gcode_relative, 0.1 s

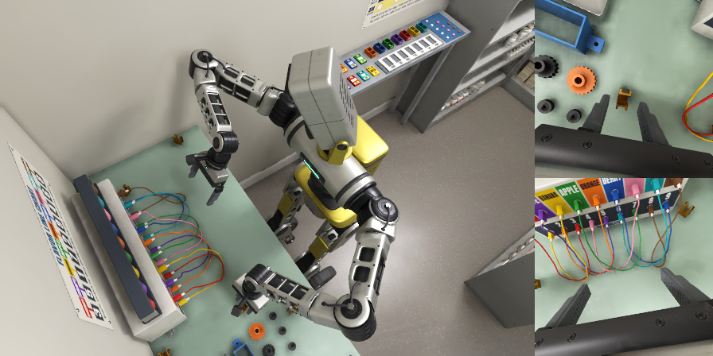R 396 -190 222, 50 0 -87, 0 -100 0, 110. L 460 172 65, 26 4 -97, 14 -99 0, 44. Base. Camera 561 346 1277, -31 -37 -88, -83 56 5

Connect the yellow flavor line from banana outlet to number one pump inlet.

T2 G91 G1 X0.4 Y0.0 Z-9.0
